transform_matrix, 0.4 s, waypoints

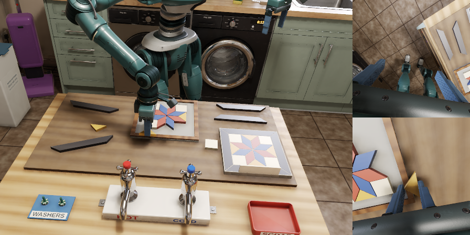R 360 -470 866, 1 0 -100, 68 -74 1, 30. L 416 148 1110, 0 0 -100, 0 -100 0, 110. Base. Camera 981 -984 1546, -54 57 -61, 69 72 5
right matrix: 0.736 0.677 0.007 0.360 0.677 -0.736 -0.004 -0.470 0.003 0.008 -1.000 0.866; gripper: 0.030
left matrix: 1.000 0.000 0.000 0.416 0.000 -1.000 0.000 0.148 0.000 0.000 -1.000 1.110; gripper: 0.110
base: 0.000 0.000 0.000

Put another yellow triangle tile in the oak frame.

right matrix: 0.725 0.689 0.001 0.359 0.689 -0.725 0.003 -0.391 0.002 -0.002 -1.000 0.864; gripper: 0.026
